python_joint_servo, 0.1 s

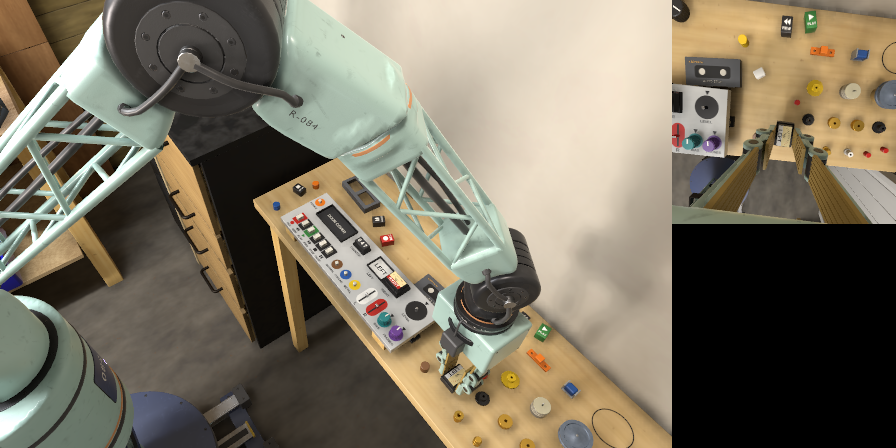R joints 33 45 100 0 35 147, 700 -433 61, 0 0 -100, 0 -100 0, 32. Torso joints 164. Base. Camera 331 -625 947, 33 54 -78, 84 -55 -2
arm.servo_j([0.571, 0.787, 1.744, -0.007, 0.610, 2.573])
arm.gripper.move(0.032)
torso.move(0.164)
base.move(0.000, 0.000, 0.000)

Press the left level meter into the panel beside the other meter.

arm.servo_j([0.532, 0.737, 1.768, -0.007, 0.641, 2.357])
arm.gripper.move(0.024)
